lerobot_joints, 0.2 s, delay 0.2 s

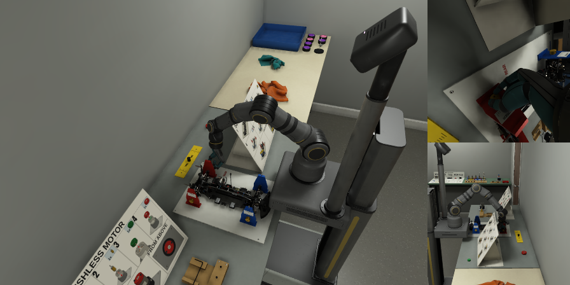R joints -21 44 -29 98 48 60 132, 494 53 48, 50 43 -75, -84 1 -55, 5, tips 13 25 104, 15 49 103, 5 37 62. Torso joints 583. Base. Camera 68 870 1066, 32 -66 -68, -92 -39 -6
{"j1.pos": -21.1, "j2.pos": 44.3, "j3.pos": -29.0, "j4.pos": 98.2, "j5.pos": 47.7, "j6.pos": 60.0, "j7.pos": 132.3, "grip.pos": 7, "thumb_x.pos": 12.6, "thumb_y.pos": 25.2, "thumb_z.pos": 104.0, "index_x.pos": 14.8, "index_y.pos": 49.4, "index_z.pos": 103.1, "middle_x.pos": 5.5, "middle_y.pos": 36.9, "middle_z.pos": 61.8, "t1.pos": 583.1, "forward.pos": 0.0, "left.pos": 0.0, "turn_left.pos": 0.0}

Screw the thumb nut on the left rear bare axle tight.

{"j1.pos": -15.9, "j2.pos": 60.4, "j3.pos": -28.1, "j4.pos": 70.3, "j5.pos": 41.4, "j6.pos": 89.5, "j7.pos": 149.6, "grip.pos": 0, "thumb_x.pos": 14.8, "thumb_y.pos": 46.5, "thumb_z.pos": 96.3, "index_x.pos": 15.9, "index_y.pos": 35.3, "index_z.pos": 97.2, "middle_x.pos": 5.5, "middle_y.pos": 36.9, "middle_z.pos": 57.6, "t1.pos": 583.1, "forward.pos": 0.0, "left.pos": -0.1, "turn_left.pos": 0.0}
